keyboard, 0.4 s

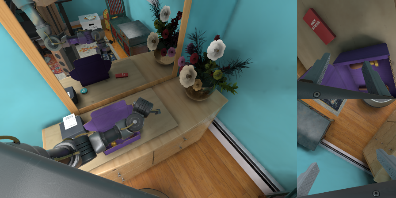R 580 354 95, 0 100 0, -96 0 28, 110. L -58 728 424, -16 95 27, -14 25 -96, 62. Base. Head 16 52. Camera 1583, 0 79 62, 100 0 0

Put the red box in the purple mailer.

L> d39 f16 w61 i2 q24 l6
